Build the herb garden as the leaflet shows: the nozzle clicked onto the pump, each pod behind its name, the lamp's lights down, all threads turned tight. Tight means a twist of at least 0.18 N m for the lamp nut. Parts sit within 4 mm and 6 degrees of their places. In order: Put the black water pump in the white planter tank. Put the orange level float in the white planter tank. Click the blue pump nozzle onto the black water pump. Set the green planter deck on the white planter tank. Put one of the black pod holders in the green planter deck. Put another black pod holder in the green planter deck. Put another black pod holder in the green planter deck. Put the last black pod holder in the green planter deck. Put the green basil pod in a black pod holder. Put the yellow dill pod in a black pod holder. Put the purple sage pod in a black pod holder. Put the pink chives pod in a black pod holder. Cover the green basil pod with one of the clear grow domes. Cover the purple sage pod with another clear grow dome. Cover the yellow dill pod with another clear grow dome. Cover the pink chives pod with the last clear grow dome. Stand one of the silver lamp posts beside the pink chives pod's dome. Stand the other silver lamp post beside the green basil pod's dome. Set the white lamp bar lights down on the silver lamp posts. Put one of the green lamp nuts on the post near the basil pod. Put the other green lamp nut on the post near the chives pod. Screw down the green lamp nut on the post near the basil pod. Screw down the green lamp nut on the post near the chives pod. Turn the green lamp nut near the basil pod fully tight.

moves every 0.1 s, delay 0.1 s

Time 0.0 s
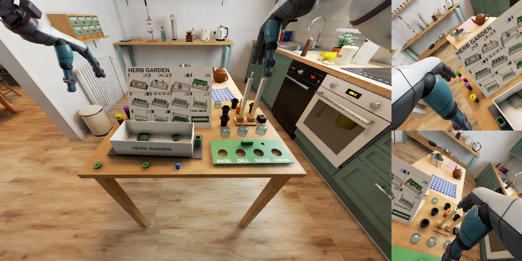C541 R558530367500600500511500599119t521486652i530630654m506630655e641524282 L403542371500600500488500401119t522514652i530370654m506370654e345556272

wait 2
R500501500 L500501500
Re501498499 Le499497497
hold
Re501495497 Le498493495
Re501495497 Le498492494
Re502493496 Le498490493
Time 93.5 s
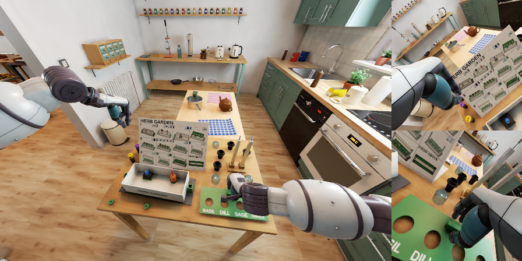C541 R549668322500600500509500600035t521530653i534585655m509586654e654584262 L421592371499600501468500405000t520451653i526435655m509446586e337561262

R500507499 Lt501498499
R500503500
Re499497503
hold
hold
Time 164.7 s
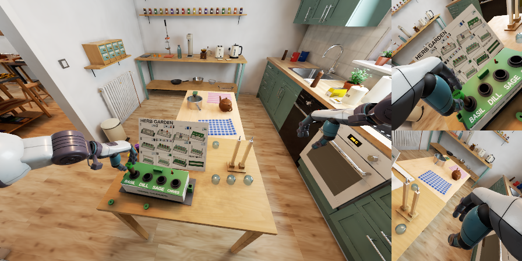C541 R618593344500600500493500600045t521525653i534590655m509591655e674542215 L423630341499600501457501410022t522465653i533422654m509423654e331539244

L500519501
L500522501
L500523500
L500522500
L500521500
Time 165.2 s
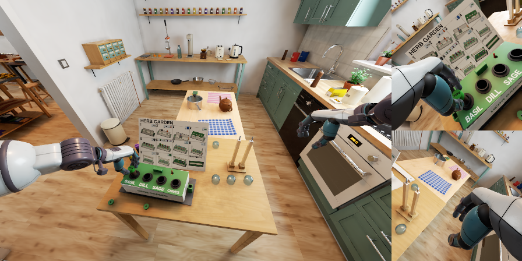C541 R619593344500600500493500600045t521525653i534590655m509591655e674542215 L423641341499600501457500410022t522465653i533422654m509423654e332546246

L500518500
L500510500
L500503500
hold
hold
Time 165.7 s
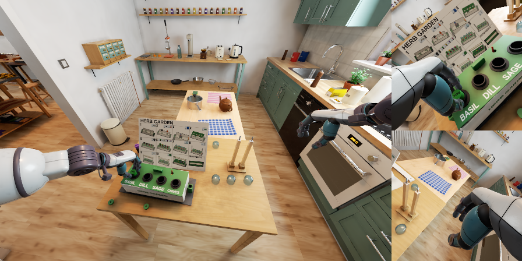C541 R619593344500600500493500600045t521525653i534590655m509591655e674542215 L423647342499600501457500410021t521464653i533422654m509423654e332549247

Lt500495499i500502500
Lt500498500i500501500m500501500
Lt500501500i500499500m500499500
hold
Lt500501500i500499500m500499500
Lt500501500i500499500m500498500
Lt500503500i500497500m500496500
Lt500506500i500493500m500490500
Lt500505500m500489500
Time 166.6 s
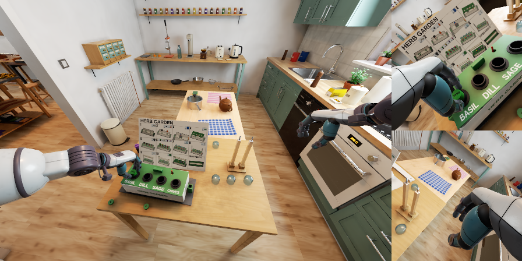C541 R618593344500600500493500600045t521525653i534590655m509591655e674542215 L423647341499600501457500410027t521467653i533420654m509421654e332550247

Lt500502500i500496500m500494500
Lm500499500
Li500499500m500502500
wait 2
L500498500
L500490500
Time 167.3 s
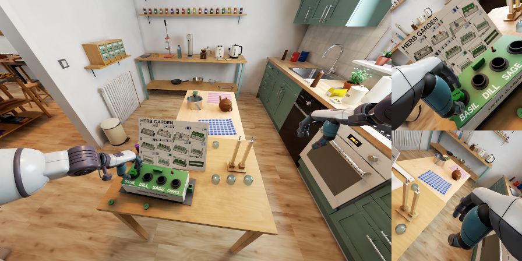C541 R619593344500600500493500600045t521525653i534590655m509591655e674542215 L423647341499600501457500410038t521471653i533413655m509413654e332549247

L500483501
L497481505
L493484511
L486491524
L479498536
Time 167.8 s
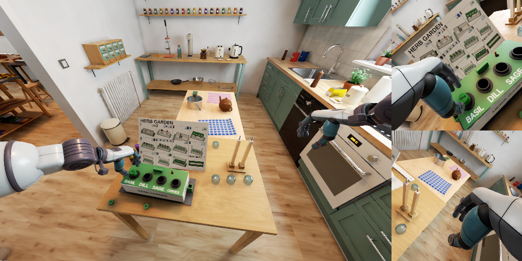C541 R618593344500600500493500600045t521525653i534590655m509591655e674542216 L421639345499600501457500410038t521471653i533413655m509413654e331546247

L475503543
L473505546
L474508546
L475510544e508528517
L477512539
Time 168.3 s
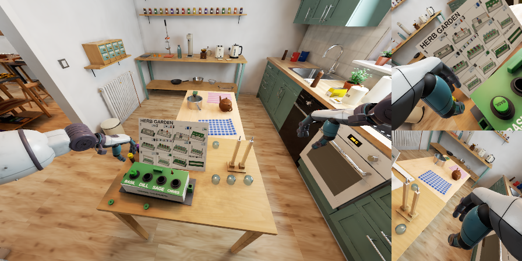C541 R619593344500600500493500600045t521525653i534590655m509591655e674542215 L409641365499600500457500410038t521471653i533413655m509413654e334558251

L481514532
L489518518500500500500
L496517507
L499510501
hold
